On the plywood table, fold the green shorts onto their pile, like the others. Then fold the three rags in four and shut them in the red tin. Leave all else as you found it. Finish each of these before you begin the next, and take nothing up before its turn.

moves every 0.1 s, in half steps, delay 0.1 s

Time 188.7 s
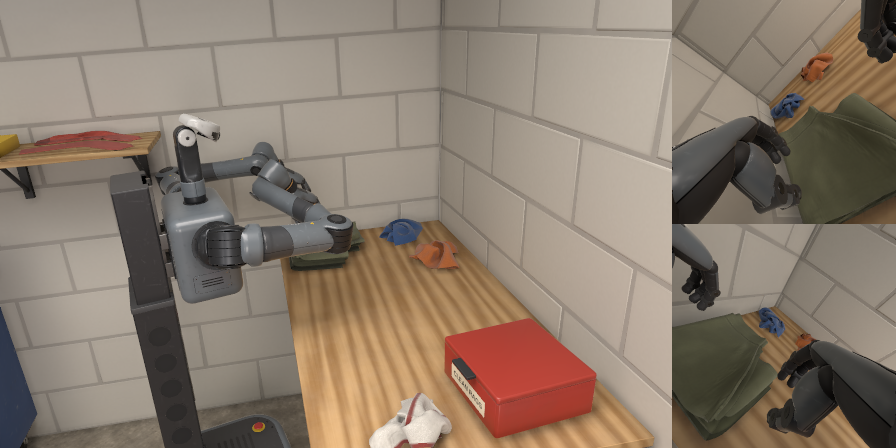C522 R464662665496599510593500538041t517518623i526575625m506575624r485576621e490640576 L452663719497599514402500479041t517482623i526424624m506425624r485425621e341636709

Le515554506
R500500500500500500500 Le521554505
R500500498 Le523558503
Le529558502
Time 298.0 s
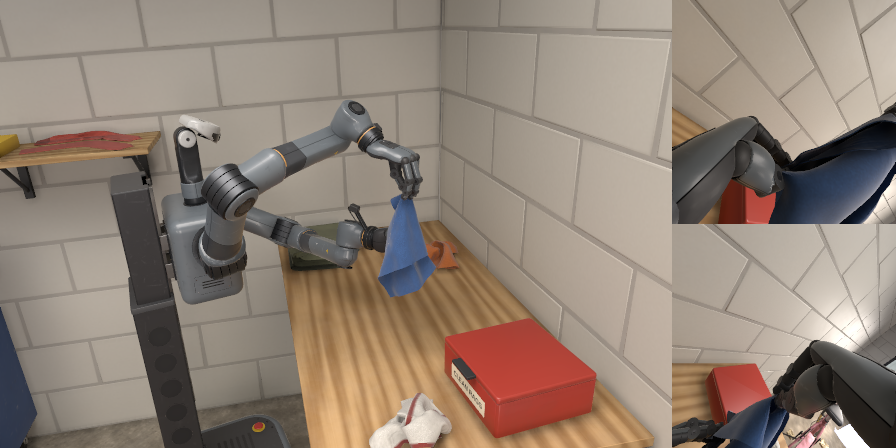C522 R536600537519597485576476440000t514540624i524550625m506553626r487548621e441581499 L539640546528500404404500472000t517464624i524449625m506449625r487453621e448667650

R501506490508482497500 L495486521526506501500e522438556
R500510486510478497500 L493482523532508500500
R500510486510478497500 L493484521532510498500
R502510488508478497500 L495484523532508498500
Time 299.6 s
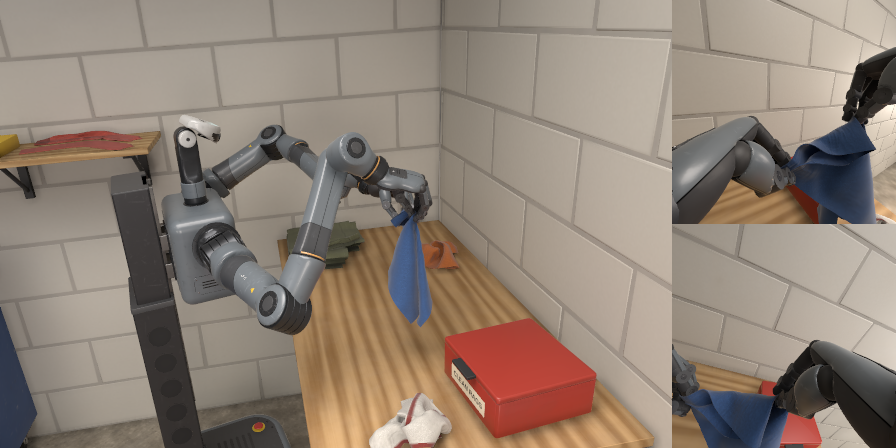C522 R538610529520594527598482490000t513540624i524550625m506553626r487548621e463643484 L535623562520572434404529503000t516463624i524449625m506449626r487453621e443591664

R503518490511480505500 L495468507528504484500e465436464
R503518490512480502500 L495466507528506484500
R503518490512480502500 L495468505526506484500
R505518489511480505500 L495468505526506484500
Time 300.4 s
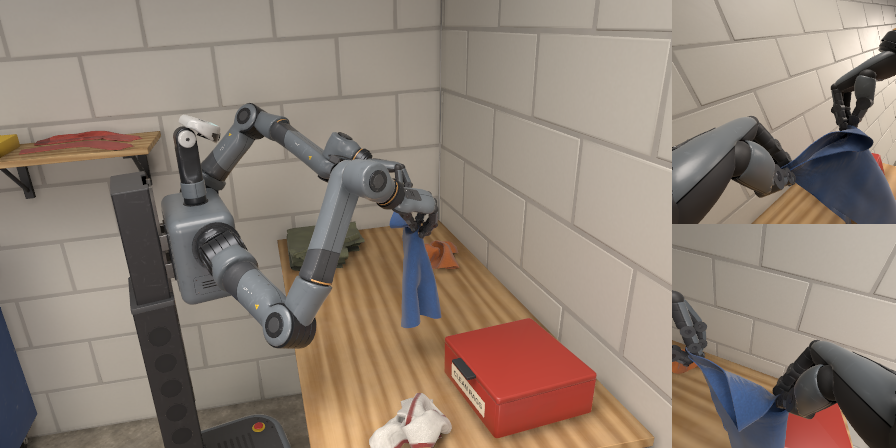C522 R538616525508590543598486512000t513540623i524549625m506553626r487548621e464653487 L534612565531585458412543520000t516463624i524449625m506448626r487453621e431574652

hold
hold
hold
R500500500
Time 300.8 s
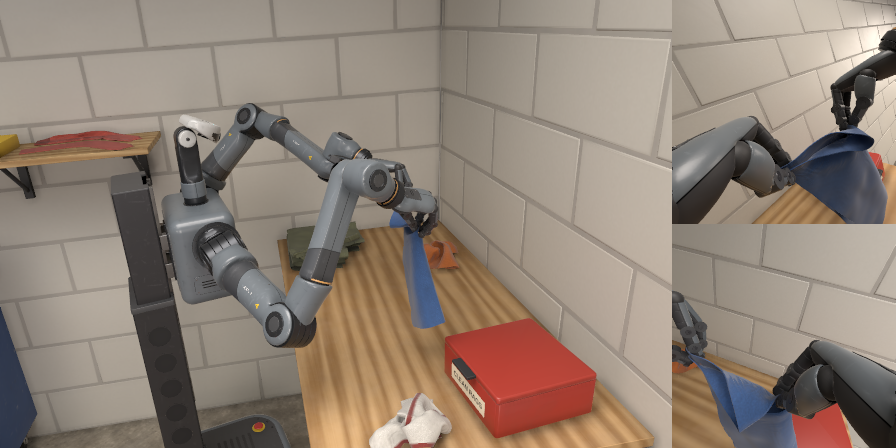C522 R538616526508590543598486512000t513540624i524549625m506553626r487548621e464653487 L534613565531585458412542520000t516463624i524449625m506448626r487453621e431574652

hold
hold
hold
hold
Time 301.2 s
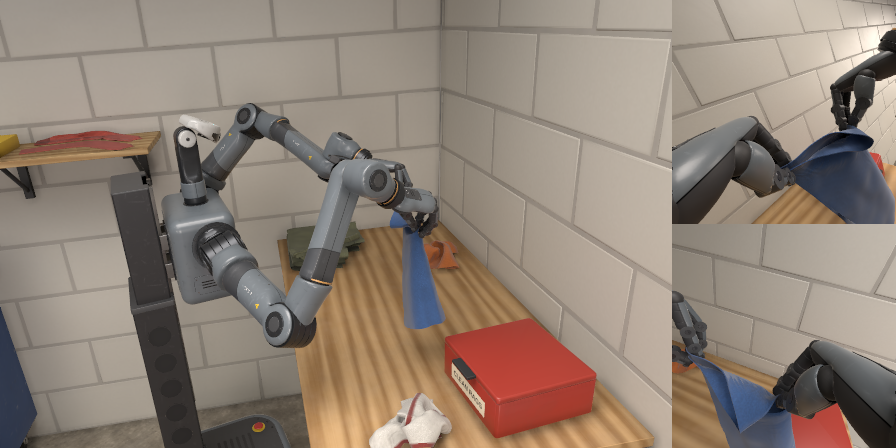C522 R538616526508590543598486512000t513540623i524549625m506553626r487548621e464653487 L534613565531585458412542520000t516463624i524449625m506448626r487453621e431574652

hold
hold
hold
hold
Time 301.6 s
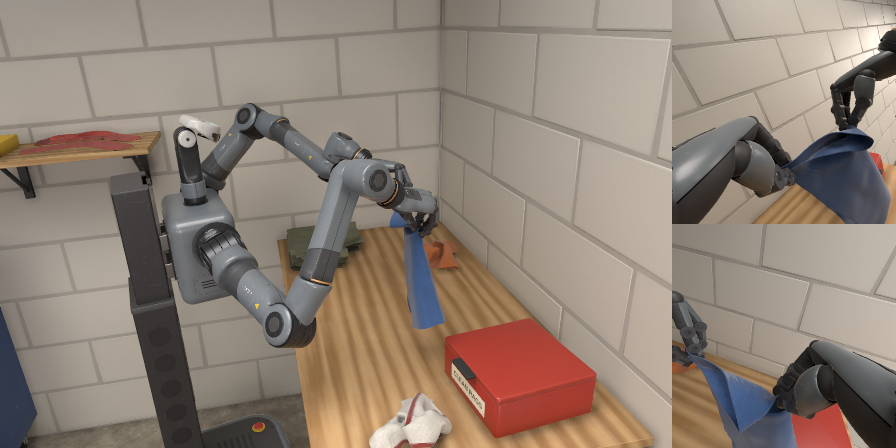C522 R538616526508590543598486512000t513540624i524549625m506553626r487548621e464653487 L534613565531585458412542520000t516463624i524449625m506448626r487453621e431574652

hold
hold
hold
hold
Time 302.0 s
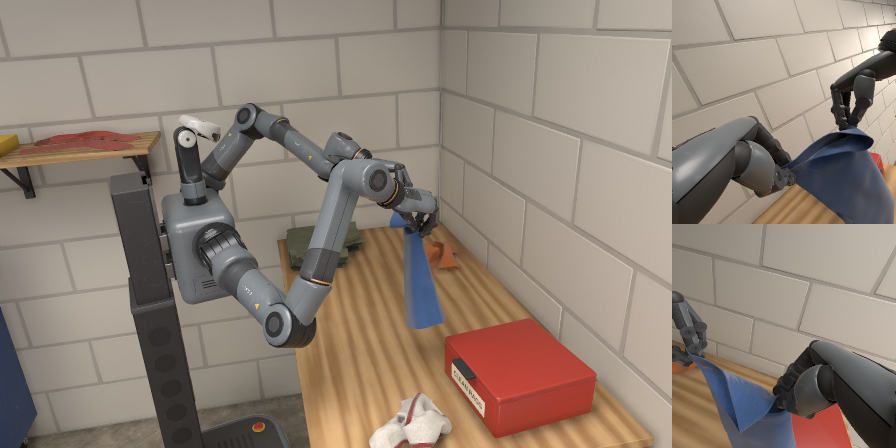C522 R538616526508590543598486512000t513540624i524549625m506553626r487548621e464653487 L534613565531585458412542520000t516463624i524449625m506448626r487453621e431574652

hold
hold
hold
hold
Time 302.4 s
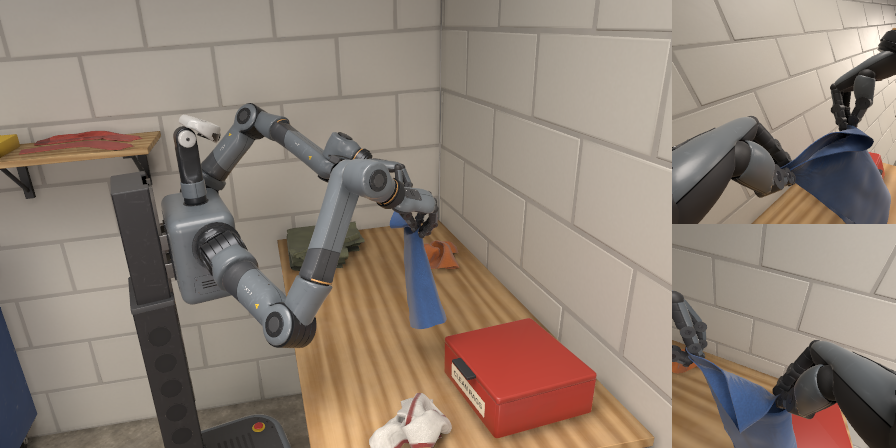C522 R538616526508590543598486512000t513540624i524549625m506553626r487548621e464653487 L534613565531585458412542520000t516463624i524449625m506448626r487453621e431574652

hold
hold
hold
hold
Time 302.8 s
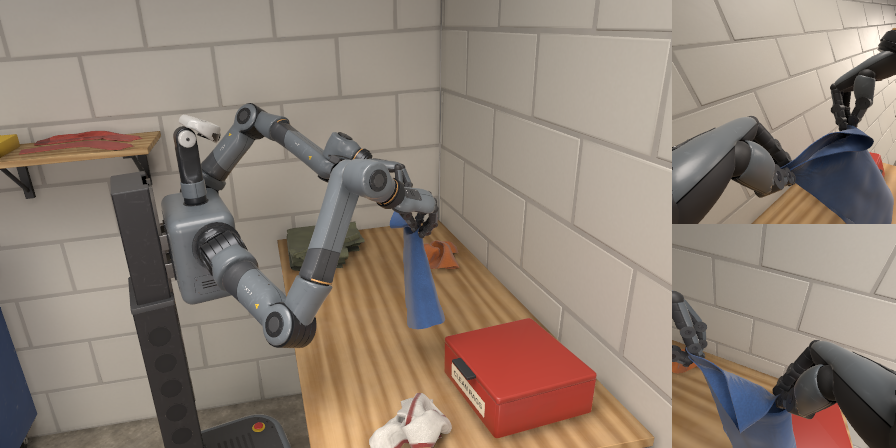C522 R538616526508590543598486512000t513540624i524549625m506553626r487548621e464653487 L534613565531585458412542520000t516463624i524449625m506448626r487453621e431574652

hold
hold
hold
hold
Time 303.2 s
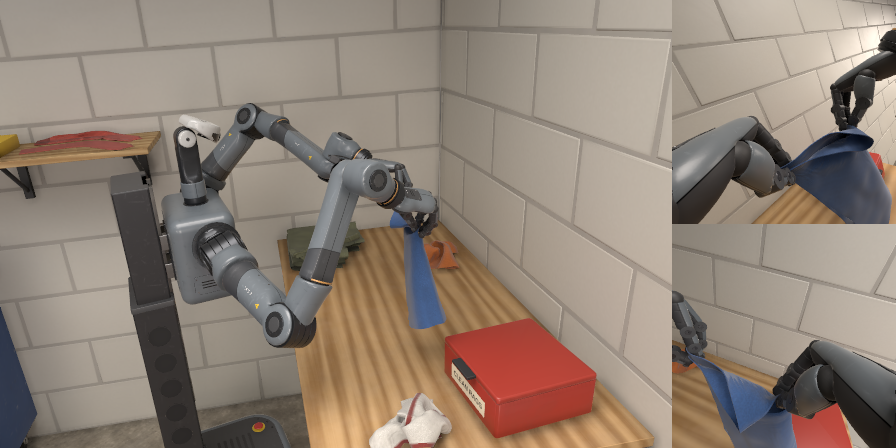C522 R538616526508590543598486512000t513540624i524549625m506553626r487548621e464653487 L534613565531585458412542520000t516463624i524449625m506448626r487453621e431574652

hold
hold
hold
hold
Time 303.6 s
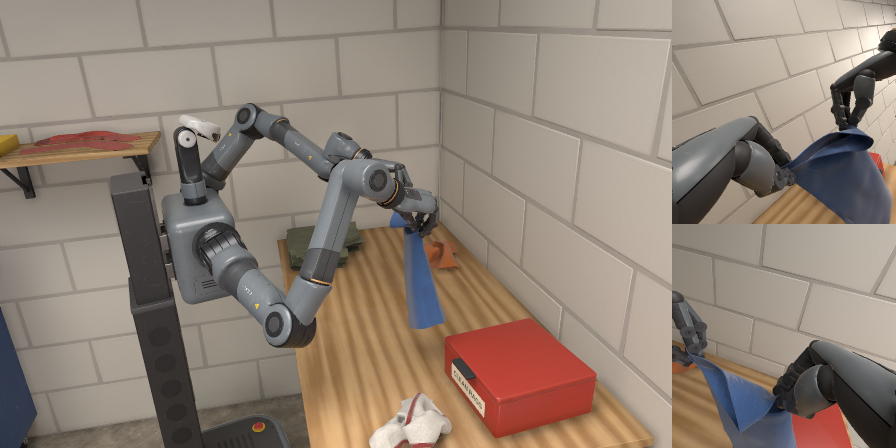C522 R538616526508590543598486512000t513540624i524549625m506553626r487548621e464653487 L534613565531585458412542520000t516463624i524449625m506448626r487453621e431574652

hold
R499498504t510540478i498477488
R497498508t507528487i499487494m500493495r499506501
R497500510t505502497i501509501m500509499r499514501
R497500508t504482501i502521501m500517499r498525502
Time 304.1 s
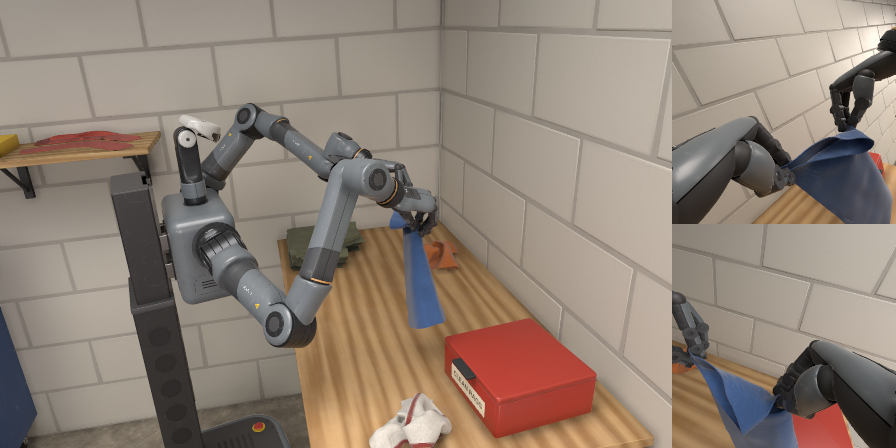C522 R538616527508590543598486512000t513540623i524551625m506556626r487553622e465653487 L534613565531585458412542520000t516463624i524449625m506448626r487453621e431574652

R499498504t505478501i502522501m500515499r498518500
R500496500502500500500t502479501i502519499m500513500r499510499 L500498500
R500494488508502503500t500491500i501508499m500506500r500504498 L500496498
R503492475517502506500t500498500i500502499 L499492494498502502500
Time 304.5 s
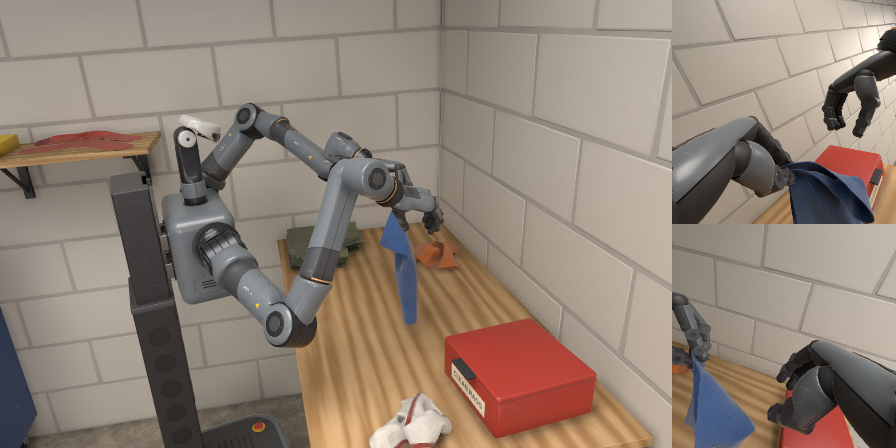C522 R538615527507589545598486511037t517520624i526574625m506573625r485571621e465653487 L534612565531585458412542520000t516463624i524449625m506448626r487453621e431574652

R504492467521504507500t500501500 L499490492
R504496467521504505500i500499500r500501500 L501490492498502502500e494494487
R501504476519504506500 L501490494499500504500
R498512482519504506500 L499490496499500504500
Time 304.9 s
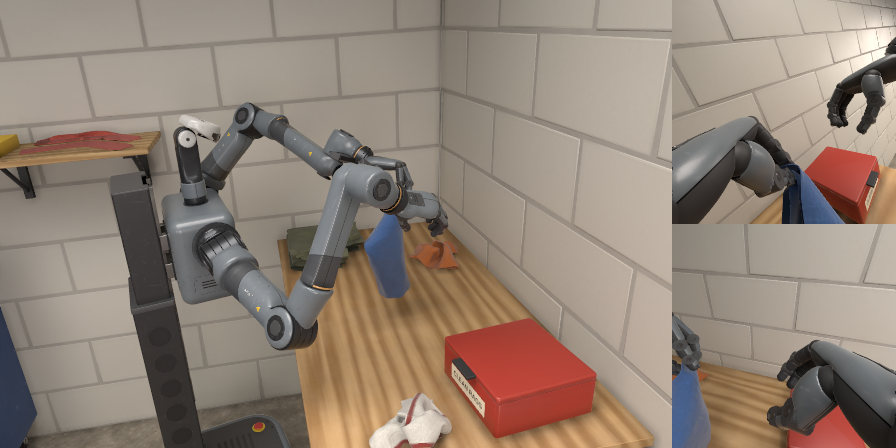C522 R539615521505581558599489506037t517520624i526573625m506573625r485573621e465656488 L534610563529585456411541521000t516463624i524449625m506448626r487453621e431573649

R496518488521504505500 L499490496
R497520490521502503500 L501490496498500502500
R497522490521502503500 L501492494498502502500
R494522489519504506500 L499492494498502502500
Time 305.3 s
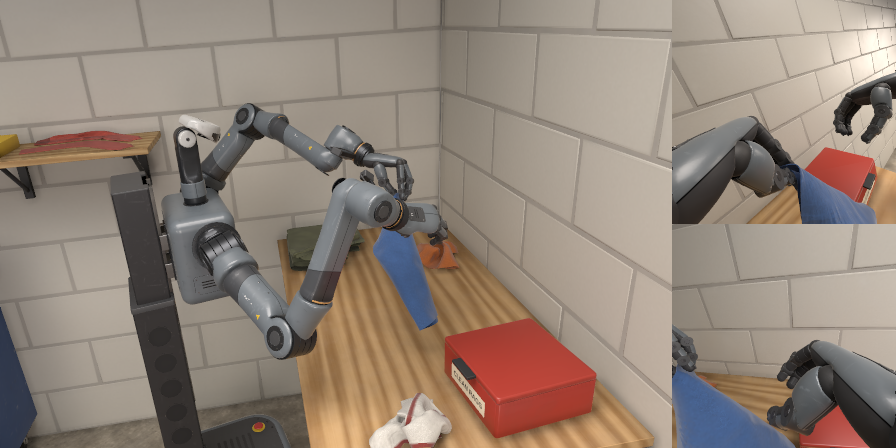C522 R538618519504571570600491503037t517520624i526573625m506573625r485573621e463663491 L534608562527585455410539521000t516463624i524449625m506448626r487453621e432574649

R495522491519504506500 L499490494499502504500
R495522491521504505500 L499490494
R497524490521504505500 L499490494498500502500
R497522490519502504500 L501490494496500503500
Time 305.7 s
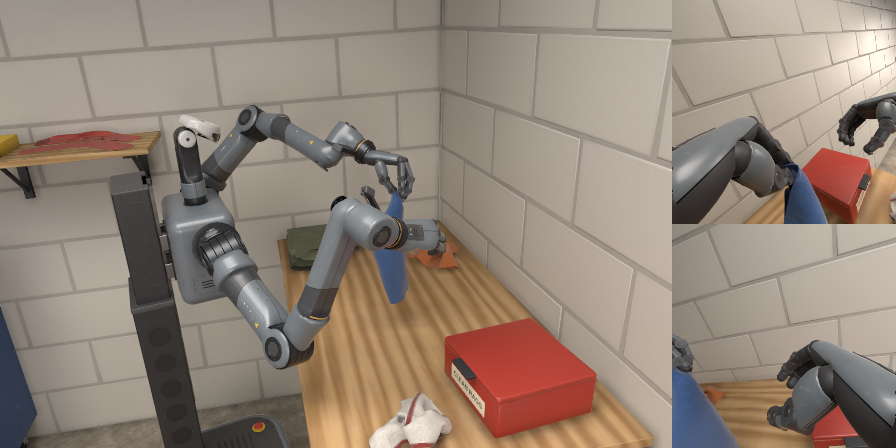C522 R537623517504560580600495498037t517520624i526573625m506573625r485573621e461671493 L534606561524585454410537521000t516463624i524449625m506448626r487453621e433575650

R495522491521502503500 L501490494
R495524493521504505500 L501490494498502502500
R495522491519504506500 L499490494499502504500
R495520491519502504500 L499492496
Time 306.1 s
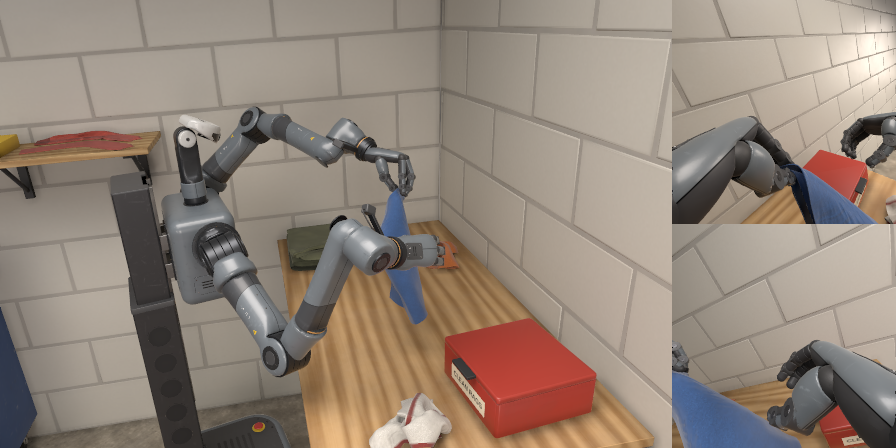C522 R536628515505547588600499495037t517520624i526573625m506573625r485573621e459678497 L534604559522585452409535521000t516463624i524449625m506448626r487453621e435577650

R497512494512502502500 L500494498498500502500
hold
hold
hold
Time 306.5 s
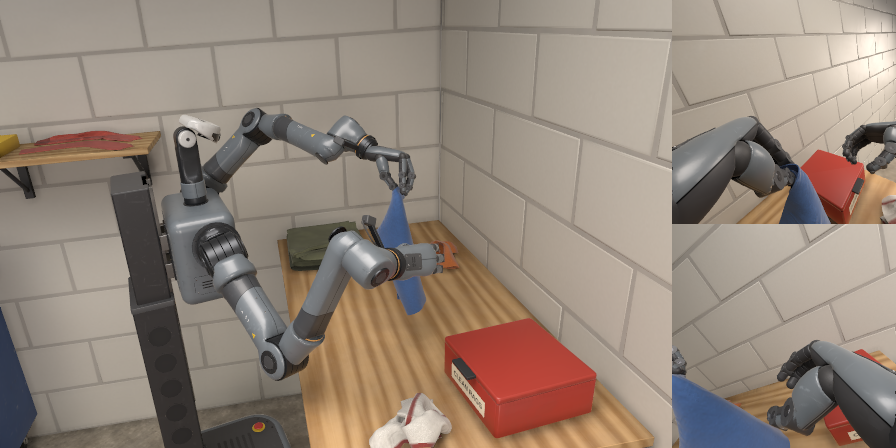C522 R536629514505542591600500494037t517520624i526573625m506573625r485573621e458680498 L534604559521585452408534521000t516463624i524449625m506448626r487453621e436578649

hold
hold
hold
hold
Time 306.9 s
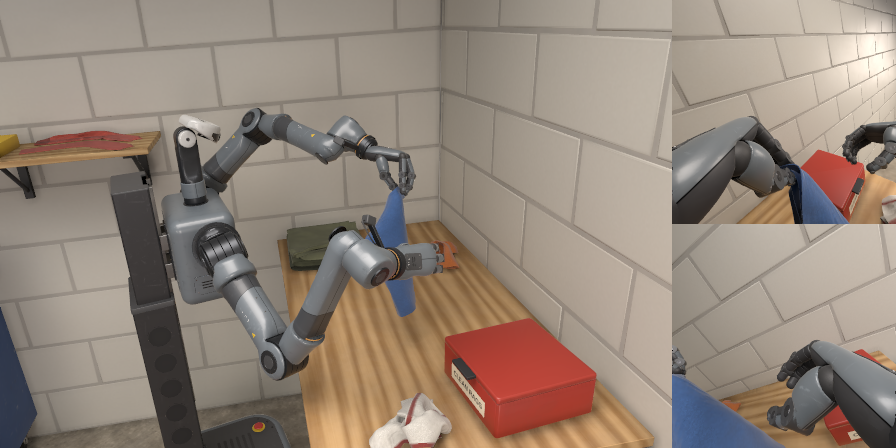C522 R536629514505542590600500494037t517520624i526573625m506573625r485573621e458680498 L534604559521585452408534521000t516463624i524449625m506448626r487453621e436578649

hold
hold
hold
hold
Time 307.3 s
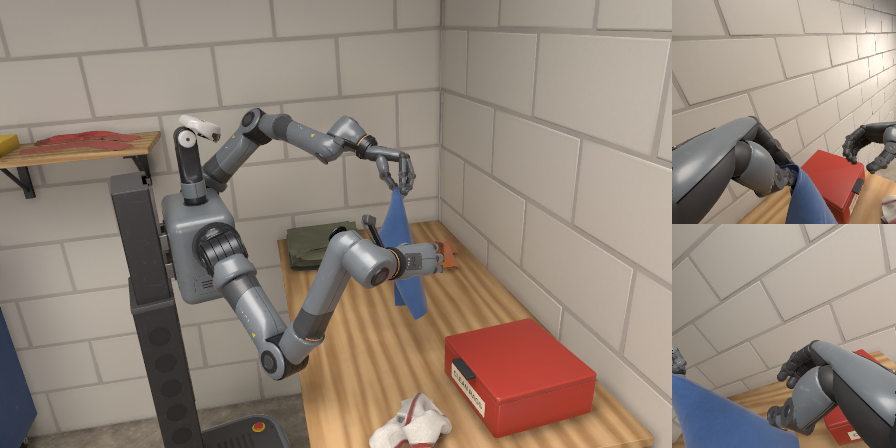C522 R536629514505542590600500494037t517520624i526573625m506573625r485573621e458680498 L534604559521585452408534521000t516463624i524449625m506448626r487453621e436578649

hold
hold
hold
hold
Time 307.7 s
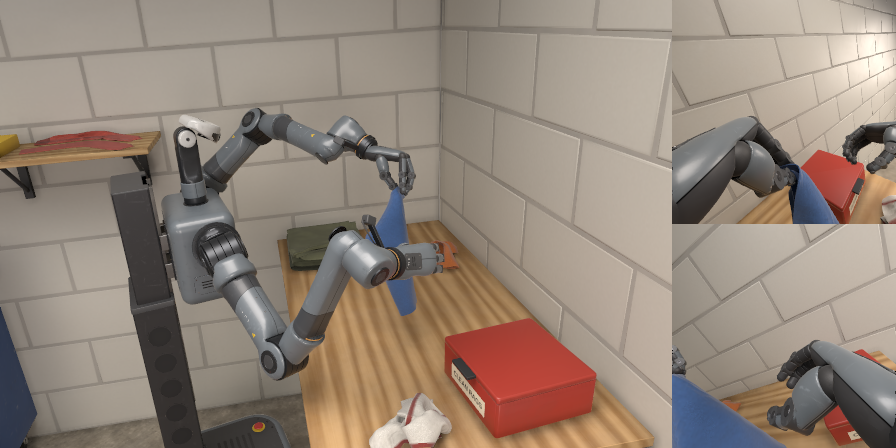C522 R536629514505542590600500494037t517520624i526573625m506573625r485573621e458680498 L534604559521585452408534521000t516463624i524449625m506448626r487453621e436578649

hold
hold
hold
hold
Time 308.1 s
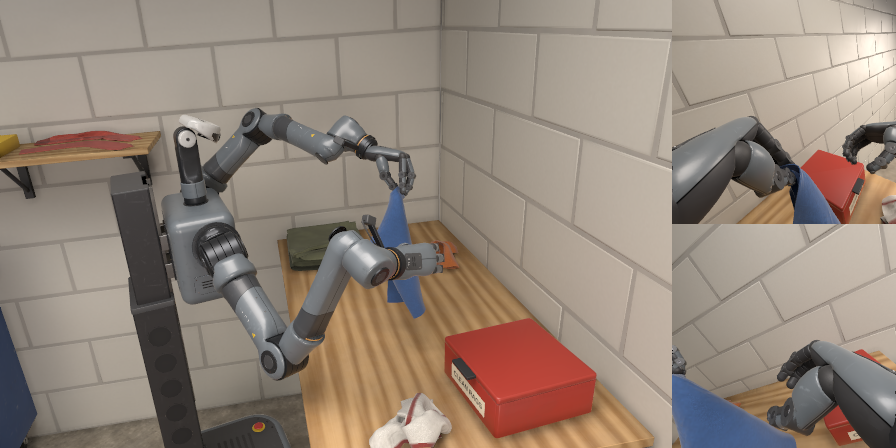C522 R536629514505542590600500494037t517520624i526573625m506573625r485573621e458680498 L534604559521585452408534521000t516463624i524449625m506448626r487453621e436578649

hold
hold
hold
hold
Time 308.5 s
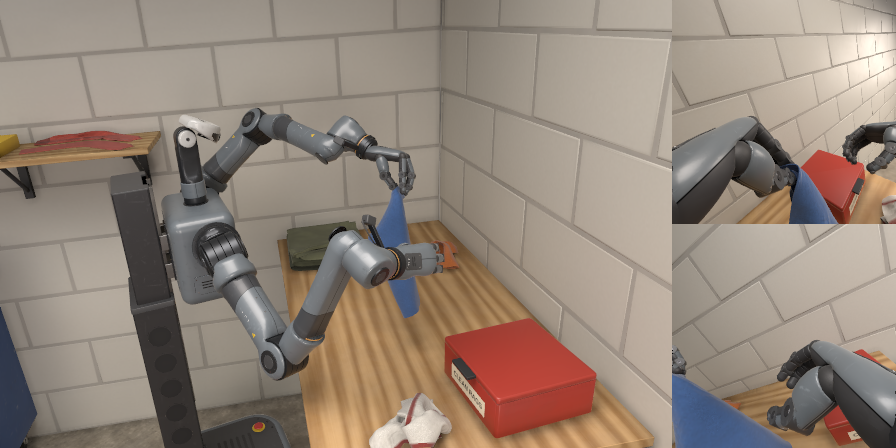C522 R536629514505542590600500494037t517520624i526573625m506573625r485573621e458680498 L534604559521585452408534521000t516463624i524449625m506448626r487453621e436578649

hold
hold
hold
hold
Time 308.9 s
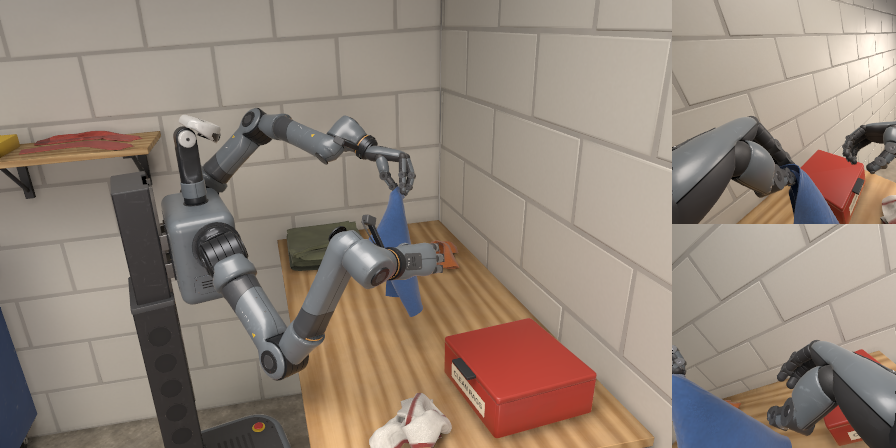C522 R536629514505542590600500494037t517520624i526573625m506573625r485573621e458680498 L534604559521585452408534521000t516463624i524449625m506448626r487453621e436578649

hold
hold
hold
hold
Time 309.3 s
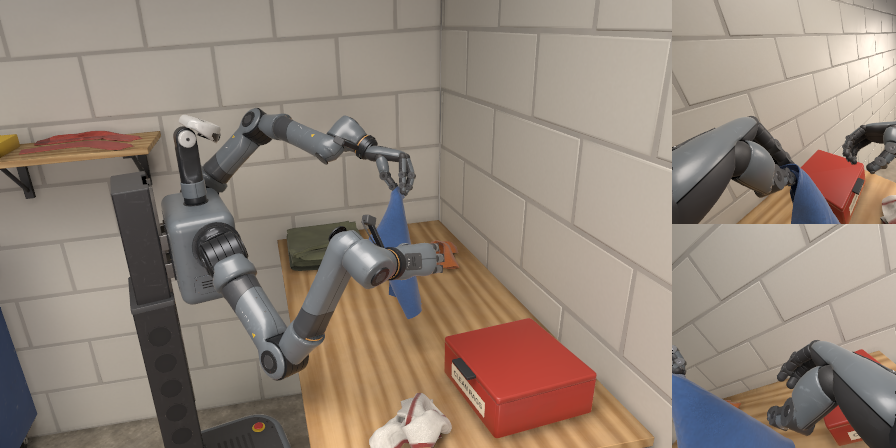C522 R536629514505542590600500494037t517520624i526573625m506573625r485573621e458680498 L534604559521585452408534521000t516463624i524449625m506448626r487453621e436578649

hold
hold
hold
hold
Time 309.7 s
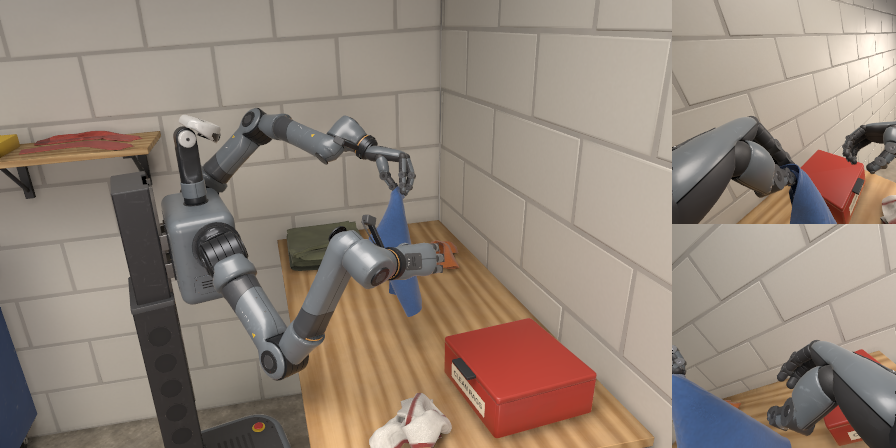C522 R536629514505542590600500494037t517520624i526573625m506573625r485573621e458680498 L534604559521585452408534521000t516463624i524449625m506448626r487453621e436578649

hold
hold
hold
hold
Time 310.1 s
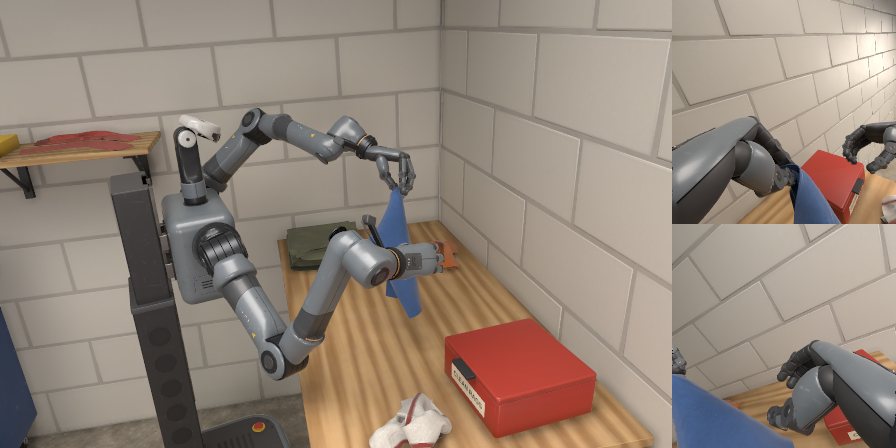C522 R536629514505542590600500494037t517520624i526573625m506573625r485573621e458680498 L534604559521585452408534521000t516463624i524449625m506448626r487453621e436578649

hold
hold
hold
hold
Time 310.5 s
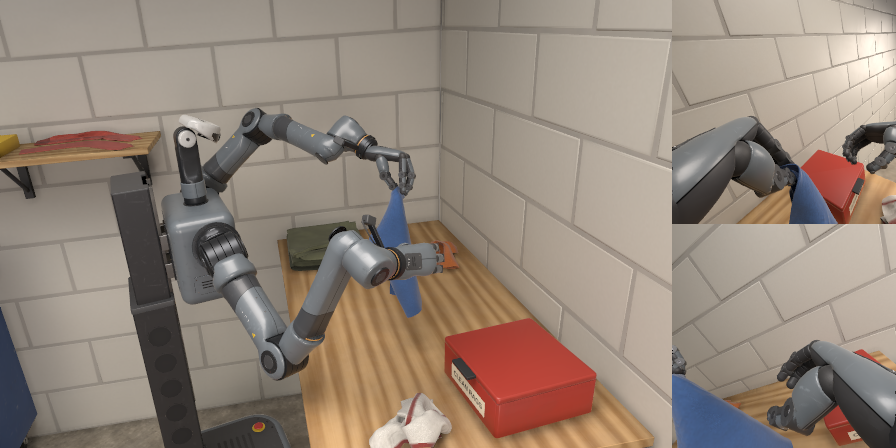C522 R536629514505542590600500494037t517520624i526573625m506573625r485573621e458680498 L534604559521585452408534521000t516463624i524449625m506448626r487453621e436578649

hold
hold
hold
hold
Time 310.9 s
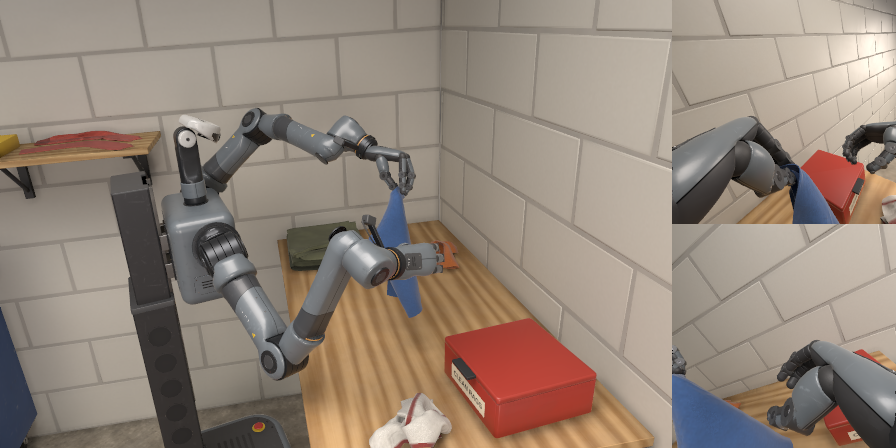C522 R536629514505542590600500494037t517520624i526573625m506573625r485573621e458680498 L534604559521585452408534521000t516463624i524449625m506448626r487453621e436578649

hold
hold
hold
hold
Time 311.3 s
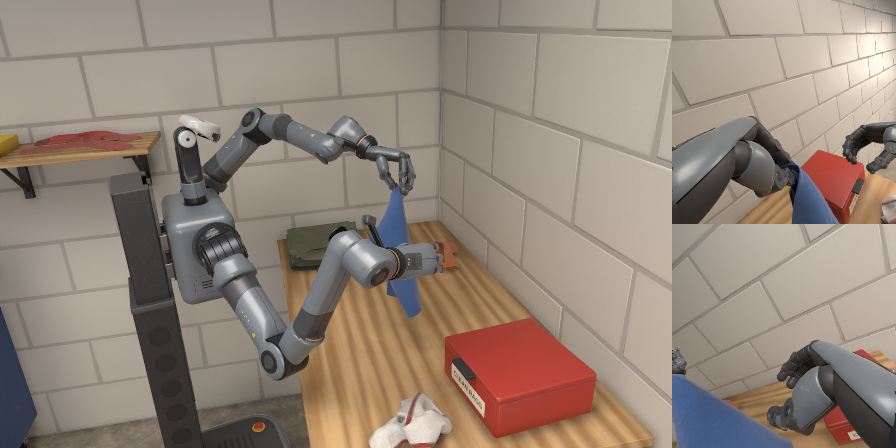C522 R536629514505542590600500494037t517520624i526573625m506573625r485573621e458680498 L534604559521585452408534521000t516463624i524449625m506448626r487453621e436578649

hold
hold
hold
hold
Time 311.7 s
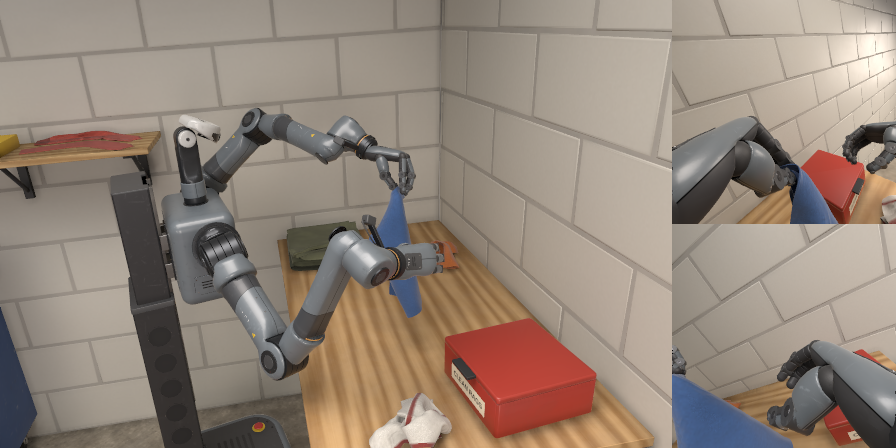C522 R536629514505542590600500494037t517520624i526573625m506573625r485573621e458680498 L534604559521585452408534521000t516463624i524449625m506448626r487453621e436578649

hold
hold
hold
hold
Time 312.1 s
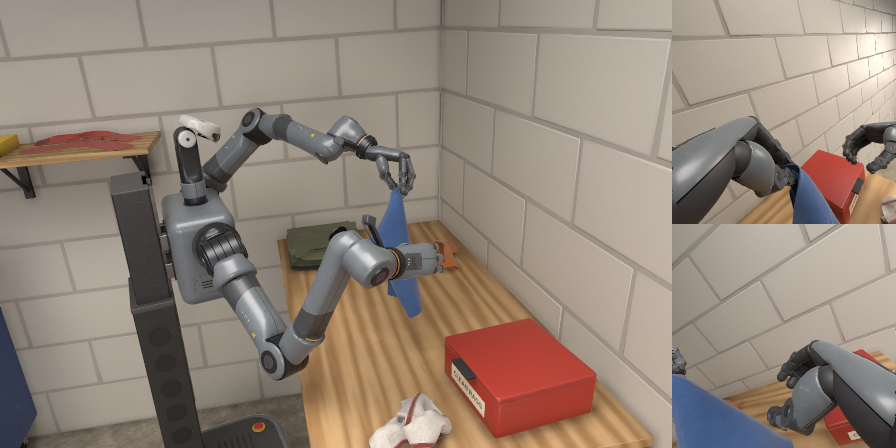C522 R536629514505542590600500494037t517520624i526573625m506573625r485573621e458680498 L534604559521585452408534521000t516463624i524449625m506448626r487453621e436578649

hold
hold
hold
hold
hold
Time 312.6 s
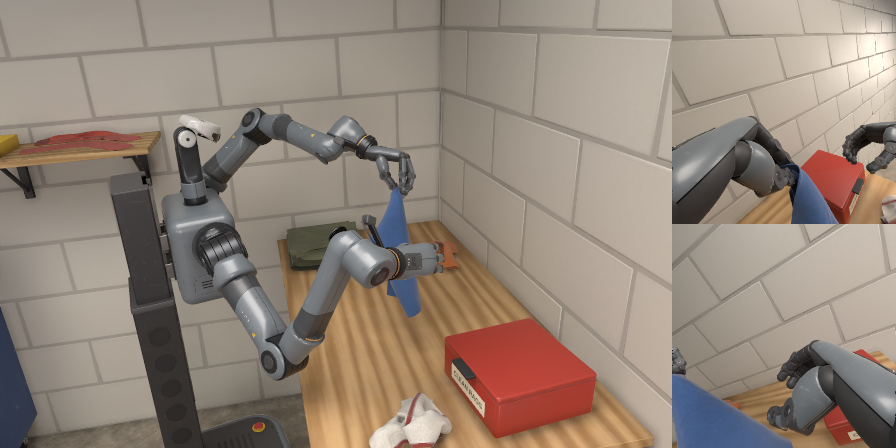C522 R536629514505542590600500494037t517520624i526573625m506573625r485573621e458680498 L534604559521585452408534521000t516463624i524449625m506448626r487453621e436578649

hold
hold
hold
hold
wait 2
